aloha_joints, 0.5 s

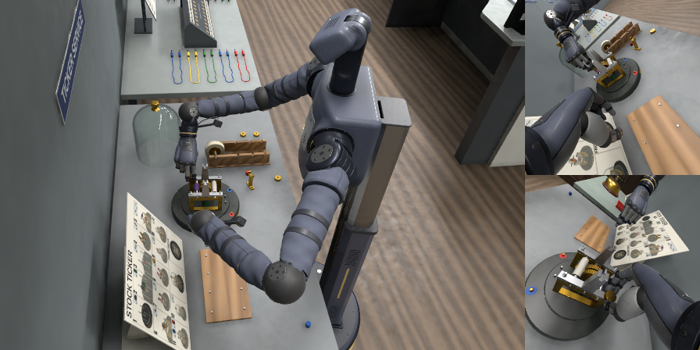R joints 38 28 -45 89 78 -76 -57, 491 -69 133, 0 6 -100, -7 100 7, 16, tips 15 31 124, 24 61 125, 6 63 125, -10 40 60, -21 40 54. L joints 52 71 -78 118 92 -44 -41, 394 214 153, 0 0 -100, -23 97 0, 15, tips 15 -25 124, 15 -68 126, 6 -43 74, -10 -40 66, -21 -39 60. Torso joints 830. Base. Camera 251 1100 1311, -1 -72 -70, -99 -7 8
[0.907, 1.236, -1.354, 2.057, 1.598, -0.766, -0.713, 0.16, 0.015, -0.025, 0.124, 0.015, -0.068, 0.126, 0.006, -0.043, 0.074, -0.010, -0.040, 0.066, -0.021, -0.039, 0.060, 0.661, 0.481, -0.777, 1.552, 1.365, -1.335, -0.995, 0.17, 0.015, 0.031, 0.124, 0.024, 0.061, 0.125, 0.006, 0.063, 0.125, -0.010, 0.040, 0.060, -0.021, 0.040, 0.054, 0.830, 0.000, 0.000, 0.000]

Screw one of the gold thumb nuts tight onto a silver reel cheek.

[0.907, 1.234, -1.354, 2.051, 1.602, -0.767, -0.717, 0.16, 0.015, -0.026, 0.124, 0.015, -0.068, 0.126, 0.006, -0.044, 0.074, -0.010, -0.040, 0.066, -0.022, -0.039, 0.059, 0.571, 0.514, -0.740, 1.691, 1.168, -1.194, -0.612, 0.01, 0.019, 0.060, 0.112, 0.022, 0.049, 0.120, 0.005, 0.049, 0.119, -0.010, 0.042, 0.057, -0.021, 0.041, 0.052, 0.830, 0.000, 0.000, 0.000]
